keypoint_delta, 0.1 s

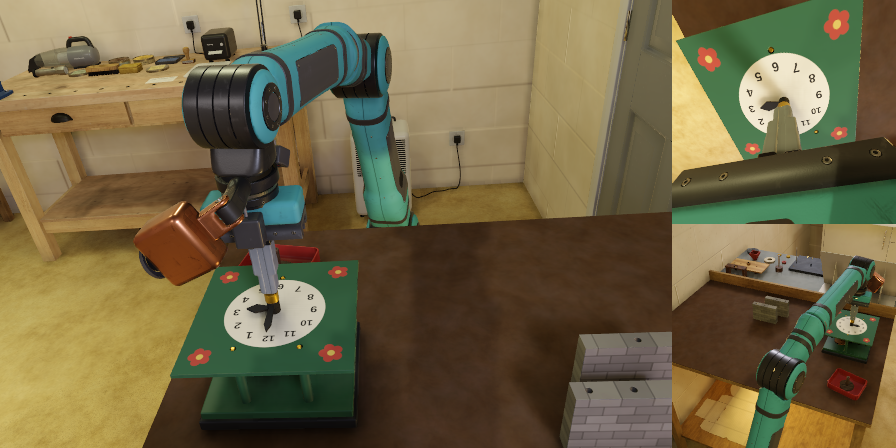R -123 388 527, 0 100 -1, 100 0 -6, 0. Base. Camera 1453, -5 51 86, 99 10 0

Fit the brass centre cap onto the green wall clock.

R500485498460500505540501500 B500500500
